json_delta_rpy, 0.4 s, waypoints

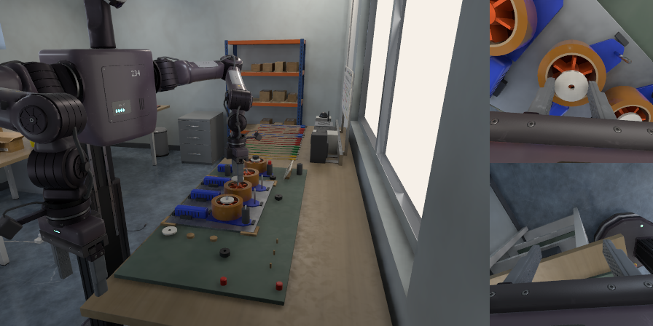R 440 -423 179, 0 0 -100, -100 0 0, 84. L 345 281 109, 0 0 -100, 77 -64 0, 44. Base. Camera 920 -697 551, -46 83 -32, 88 48 -1

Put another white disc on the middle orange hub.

{"right": {"position": {"x": 0.3, "y": 0.1, "z": -0.1}}, "left": {"position": {"x": 0.1, "y": -0.2, "z": -6.3}, "rotation": {"roll": 0.0, "pitch": 0.1, "yaw": -0.5}, "grip": 0.29}, "base": {"forward": 0.1, "left": 0.0, "turn_left": 0.0}}
